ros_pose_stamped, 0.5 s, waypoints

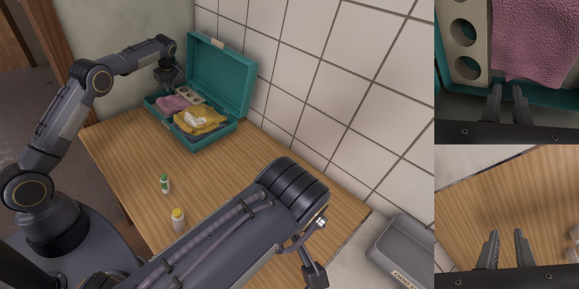R 365 -362 211, 26 3 -97, -90 38 -23, 20. L 679 386 64, 15 22 -96, -98 12 -13, 14. Base. Camera 125 -417 670, 52 48 -71, 70 -72 3
right_pose: {position: {x: 0.3653, y: -0.3617, z: 0.2110}, orientation: {x: -0.554, y: 0.822, z: -0.059, w: 0.116}}
right_gripper: {position: 0.0197}
left_pose: {position: {x: 0.6789, y: 0.3862, z: 0.0642}, orientation: {x: -0.663, y: 0.736, z: 0.031, w: 0.133}}
left_gripper: {position: 0.0136}
base: {forward: 0.0000, left: 0.0000, turn_left: 0.000}

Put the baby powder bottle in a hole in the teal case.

left_pose: {position: {x: 0.6325, y: 0.3416, z: 0.1238}, orientation: {x: -0.629, y: 0.766, z: -0.006, w: 0.129}}
